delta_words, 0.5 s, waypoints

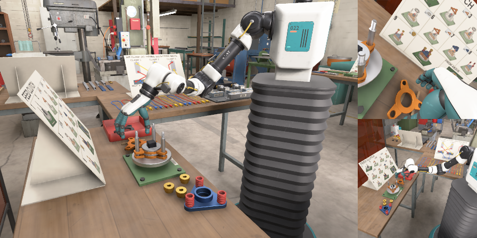R -156 320 778, 0 100 0, -89 0 -45, 76, tips 15 1 125, 21 92 126, 4 92 125, -12 93 121, -28 94 108. Base. Camera 373, 0 33 95, 100 -1 0

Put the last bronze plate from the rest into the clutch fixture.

R down 36 away 2 tipaway 0 close 1t500499500i500500500m500500500l500499500 B500500500
